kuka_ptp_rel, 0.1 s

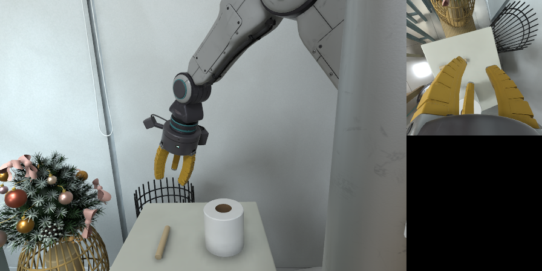R joints -49 29 100 27 139, 398 391 167, 26 30 -92, 97 -4 26, 47. Torso joints 412. Camera -186 265 424, 97 7 -25, 6 -100 -5

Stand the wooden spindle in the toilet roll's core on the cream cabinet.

PTP_REL {A1 0.05, A2 -0.03, A3 0.05, A4 -0.01, A5 -0.05}
GRIP(45.5)
SET_torso({t1 -8.8})
